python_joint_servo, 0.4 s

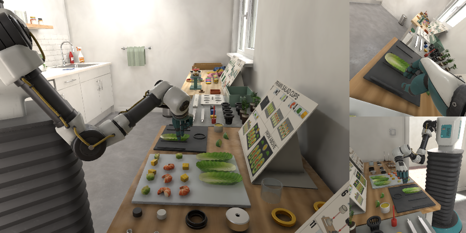R joints 24 4 98 34 -87 -40, 538 -158 61, 7 8 -99, 67 73 11, 18, tips 15 30 125, 24 64 125, 7 63 125, -10 40 66, -22 39 59. Torso joints 347. Base. Camera 60 -876 434, 51 80 -32, 84 -54 -2
arm.servo_j([0.411, 0.073, 1.703, 0.597, -1.513, -0.694])
arm.gripper.move(0.018)
arm.move_thumb(0.015, 0.030, 0.125)
arm.move_index(0.024, 0.064, 0.125)
arm.move_middle(0.007, 0.063, 0.125)
arm.move_ring(-0.010, 0.040, 0.066)
arm.move_little(-0.022, 0.039, 0.059)
torso.move(0.347)
base.move(0.000, 0.000, 0.000)

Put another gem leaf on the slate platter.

arm.servo_j([0.357, 0.420, 1.694, 0.948, -1.436, -0.707])
arm.move_little(-0.021, 0.039, 0.059)
